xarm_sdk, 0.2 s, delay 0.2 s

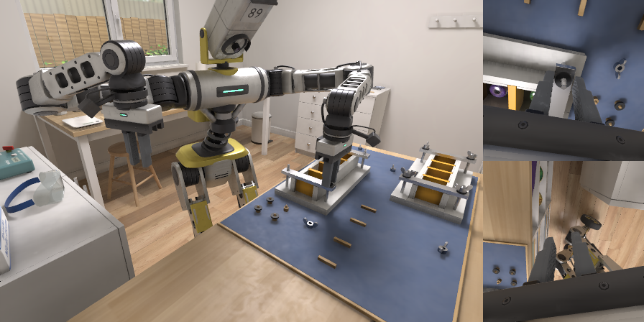R 330 -350 201, 0 0 -100, -78 -62 0, 22. L 473 96 98, 0 0 -100, 29 -96 0, 26. Base. Camera 904 -432 452, -78 46 -42, 50 86 1
right.set_servo_cartesian([330.1, -349.9, 201.1, -179.9, 0.1, -51.4])
right.set_gripper_position(168)
left.set_servo_cartesian([473.1, 95.7, 97.9, -179.8, 0.0, 16.8])
left.set_gripper_position(199)
base.move(0.0, 0.0, 0.0)

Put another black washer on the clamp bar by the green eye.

left.set_servo_cartesian([472.5, 94.8, 107.0, -179.8, 0.0, 16.8])
left.set_gripper_position(244)
